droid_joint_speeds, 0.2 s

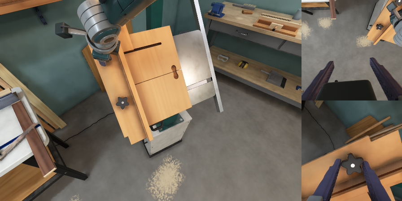R joints 62 24 -102 54 23 -46 -143, 530 -251 1221, 65 -28 -71, 36 -70 62, 48. L joints 91 2 -66 74 85 -113 72, 349 -2 1491, 0 0 -100, 0 -100 0, 80. Torso joints 999. Camera 149 -57 1477, 40 -46 -79, -76 -66 0

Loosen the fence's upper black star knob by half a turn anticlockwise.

[0.08, -0.04, -0.18, -0.03, 0.10, 0.02, -0.50, 0.18, 0.00, 0.00, 0.00, 0.00, 0.00, 0.00, 0.00, 0.00, 0.000]
